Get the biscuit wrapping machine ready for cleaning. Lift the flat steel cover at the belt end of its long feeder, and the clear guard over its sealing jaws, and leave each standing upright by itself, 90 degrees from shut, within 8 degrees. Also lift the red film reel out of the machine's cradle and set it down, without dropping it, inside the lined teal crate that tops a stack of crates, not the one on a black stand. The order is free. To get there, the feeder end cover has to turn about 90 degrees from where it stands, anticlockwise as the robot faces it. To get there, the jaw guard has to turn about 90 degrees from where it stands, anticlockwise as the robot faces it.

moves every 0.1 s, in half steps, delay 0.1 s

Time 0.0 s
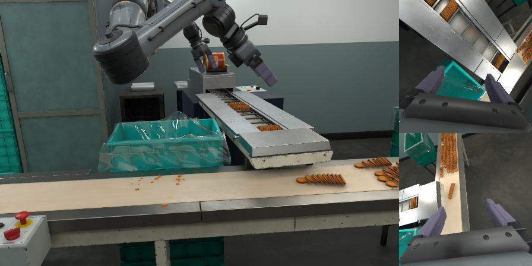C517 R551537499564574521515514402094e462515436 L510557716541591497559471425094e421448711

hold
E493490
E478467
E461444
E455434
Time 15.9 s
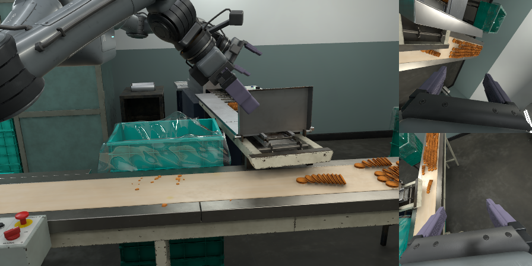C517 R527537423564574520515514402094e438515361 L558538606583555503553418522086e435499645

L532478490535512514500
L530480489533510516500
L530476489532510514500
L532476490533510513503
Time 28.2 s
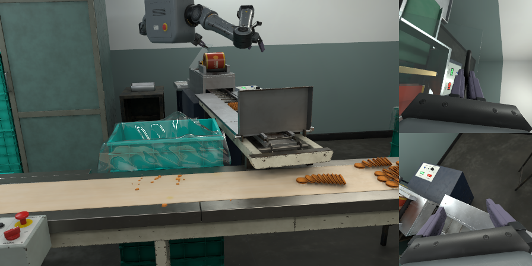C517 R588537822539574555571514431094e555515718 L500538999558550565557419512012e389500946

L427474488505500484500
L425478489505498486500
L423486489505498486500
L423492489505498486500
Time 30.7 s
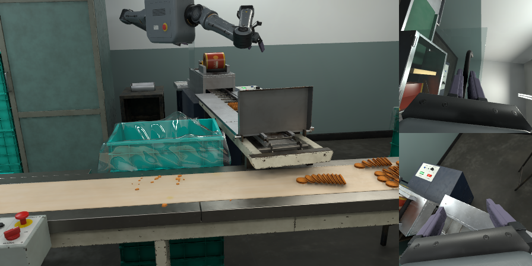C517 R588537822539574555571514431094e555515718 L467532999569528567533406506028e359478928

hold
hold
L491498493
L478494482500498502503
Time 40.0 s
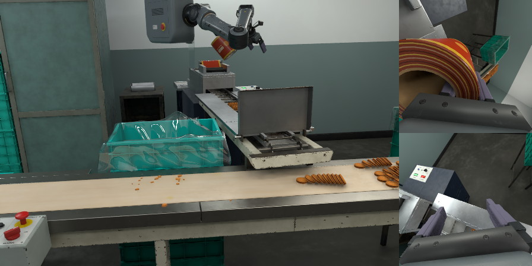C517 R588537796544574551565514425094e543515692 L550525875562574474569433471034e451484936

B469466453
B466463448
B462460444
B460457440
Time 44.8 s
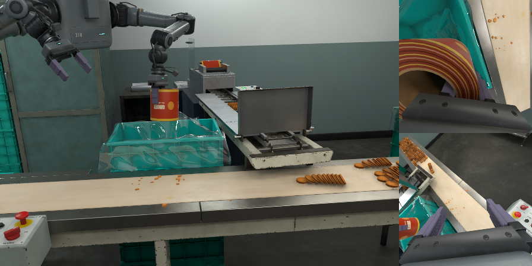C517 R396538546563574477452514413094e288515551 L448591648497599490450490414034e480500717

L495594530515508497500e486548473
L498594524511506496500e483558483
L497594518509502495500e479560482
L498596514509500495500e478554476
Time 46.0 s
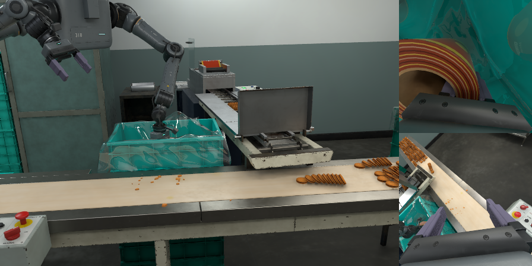C517 R396537546563574477452514413094e288515551 L447662655499600498444498417034e460538704

L502572500e443550457
L502554500e448540462
L502534500e461528469
L502520502e474518477
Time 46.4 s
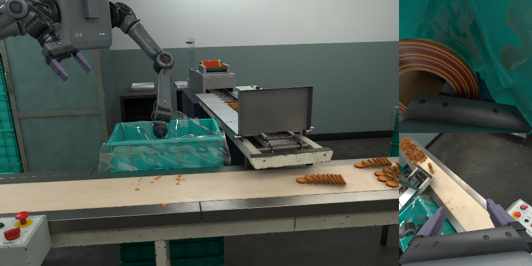C517 R396537546563574477452514413094e287515552 L447678655499600498444498417034e448546698

L504512501e481514482
L504510501e483514483
L502508500e483512483
L502504500e484510485
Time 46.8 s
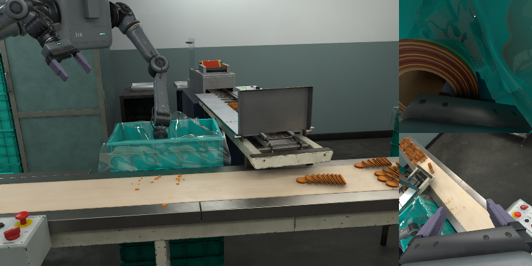C517 R396538546563574477452514413094e287515552 L447683655499600499444499417035e443549695

L502500498e494506491
Le499504496
hold
hold
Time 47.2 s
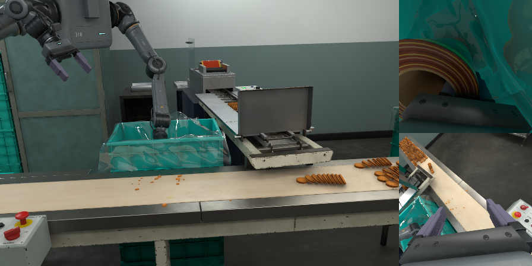C517 R396538546563574477452514413094e287515552 L447683655500600500444500417034e442549694

L500492500502500500500
hold
hold
hold
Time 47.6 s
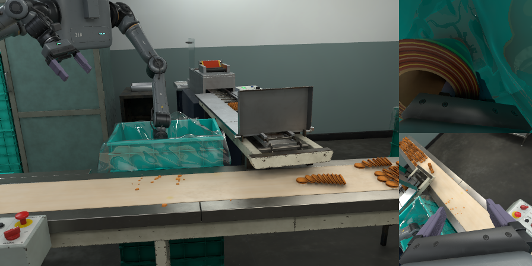C517 R396537546563574477452514413094e287515552 L447683655499600500445500417034e443549694

hold
L502502498500500498524
hold
hold
hold
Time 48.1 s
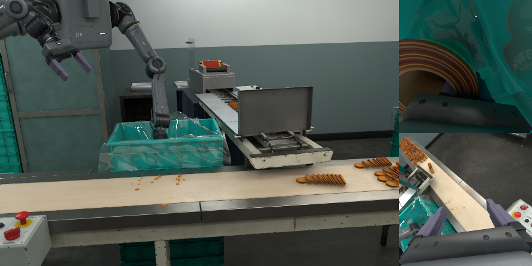C517 R396537546563574477452514413094e287515552 L447683655500600500445500417041e442549694

hold
hold
L500498502
L500490502
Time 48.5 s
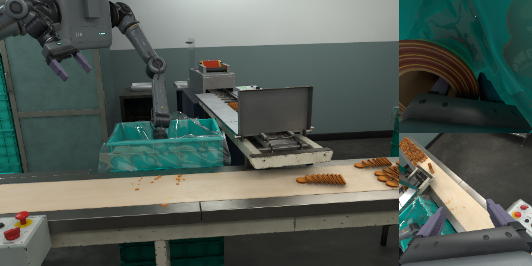C517 R396537546563574477452514413094e287515552 L447683655500600500444500417058e442549694

L502478502
L502456502
L502432500
L502414500
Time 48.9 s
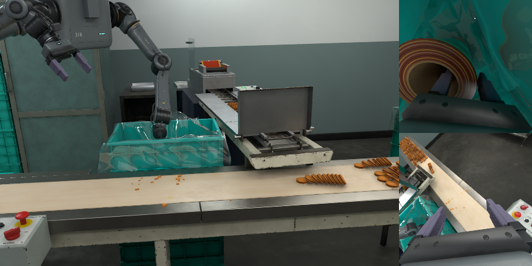C517 R396537546563574477452514413094e287515552 L447674655500600500445500417058e452543700

L500402500500500500514
L500398500496500497500
L500398498494500497528
L503400496491500494500e544444538
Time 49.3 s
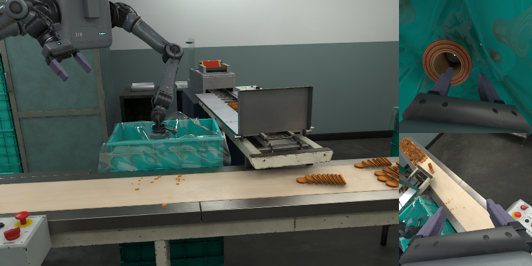C517 R396537546563574477452514413094e287515552 L447651655502600498444499417067e465531710

L508400489487500492526
L513400484484500487500
L519400475480500484500
L524402468477500482500
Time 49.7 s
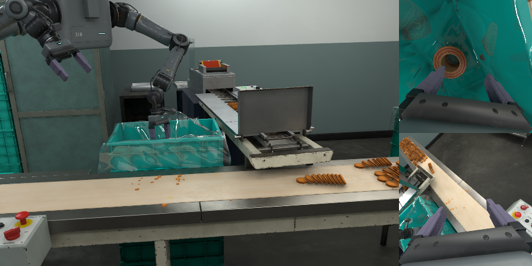C517 R396537546563574477452514413094e287515552 L450629652512598485444494417093e473520719

L529406462473500479500
L529408460471500479500
L529408460471500479500e514460533
L527416464475500481500
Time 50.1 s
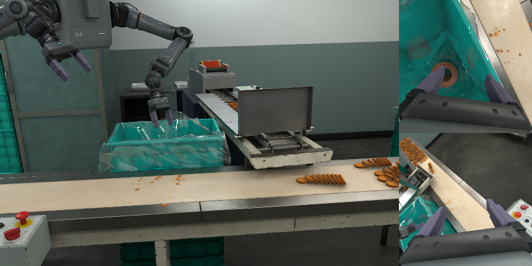C517 R396537546563574477452514413094e287515552 L456608643527590465443486419093e476511727

L524428470478500484500
L518446477482500487500
L513464486490500490500
L505482493495500495500
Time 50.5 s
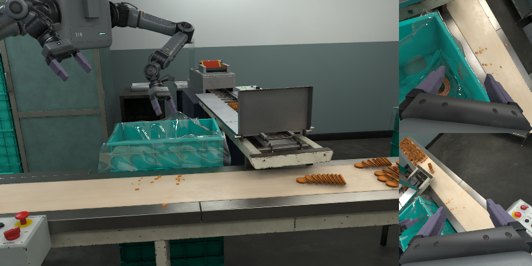C517 R396537546563574477452514413094e287515552 L460595639535582454441482422093e477507731

hold
hold
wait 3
L498502500
hold
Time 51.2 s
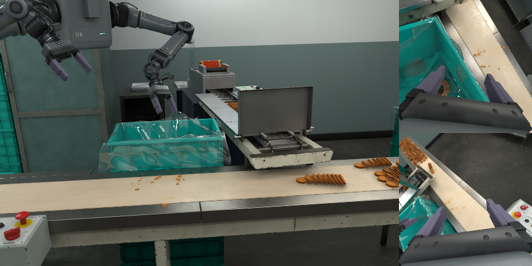C517 R396537546563574477452514413094e287515552 L460595638536581454441481422093e477507731

hold
hold
hold
hold
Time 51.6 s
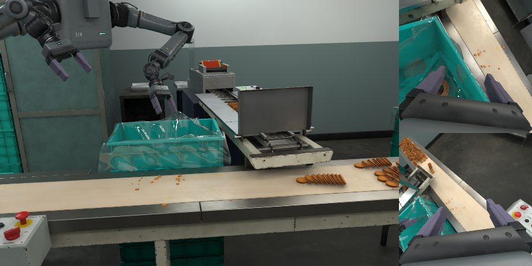C517 R396537546563574477452514413094e287515552 L460595638536581454441481422093e477507731

hold
hold
hold
hold
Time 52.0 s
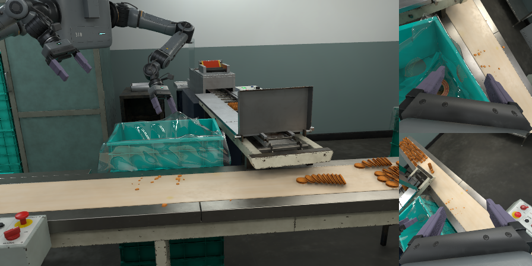C517 R396537546563574477452514413094e287515552 L460595638536581454441481422093e477507731

done
